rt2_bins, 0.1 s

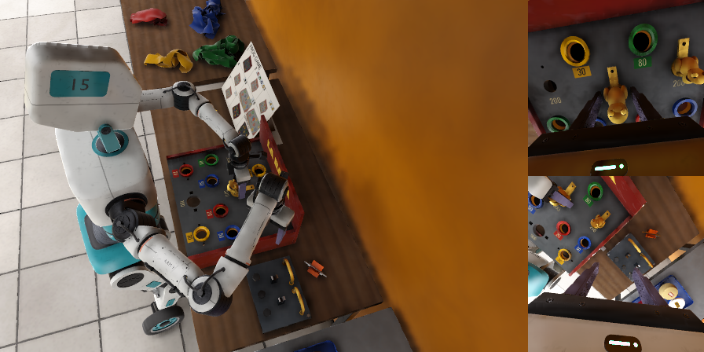R 400 -370 328, 0 0 -100, 50 -87 0, 80. L 445 -75 124, -1 -1 -100, -17 -99 1, 67. Base. Camera 103 -796 1400, 30 47 -83, 89 -45 6

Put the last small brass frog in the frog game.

0 128 128 128 128 128 128 95 128 128 146 128 128 128 121 128 128 128
